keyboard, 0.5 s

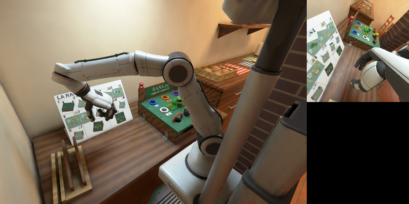R -253 496 636, -17 98 4, 87 13 48, 48, tips 21 32 177, 33 101 178, 9 101 178, -14 57 94, -30 55 84. Base. Camera 705, 3 52 85, 100 -5 0

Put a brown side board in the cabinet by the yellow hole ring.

> a53 f33 s96 q1 j3 x1
